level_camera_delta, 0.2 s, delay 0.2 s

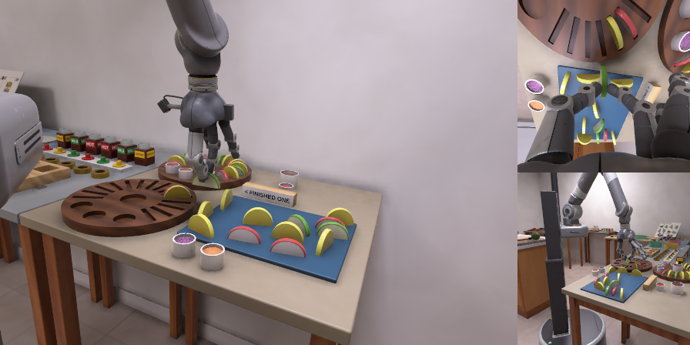R -105 217 703, 3 99 11, 28 -11 95, 6, tips 0 -15 176, 30 113 166, 0 15 178, -30 113 166. Base. Camera 333, 2 29 96, 100 -7 0

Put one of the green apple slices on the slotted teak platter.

R423518493499505501494t500503499i500500500m500495499r500500500 B500500500
